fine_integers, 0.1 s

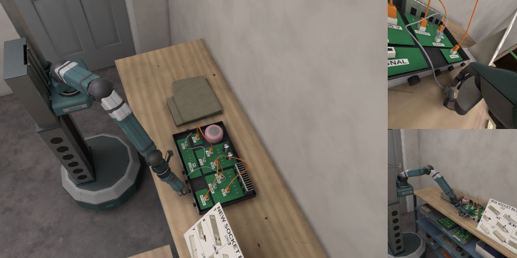R 430 -594 3, 4 2 -100, 46 -89 0, 4, tips 18 33 105, 18 61 108, 6 43 74. Base. Camera 324 -1172 1410, 17 53 -83, 95 -31 0
43000,-59449,294,-30457,-7359,-679,448,1758,3285,10540,1792,6117,10790,614,4349,7409,0,0,0

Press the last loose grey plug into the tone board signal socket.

42902,-59104,-218,-30418,-7372,-690,908,1762,2857,10767,1738,6150,10772,604,4372,7392,-3,0,-2
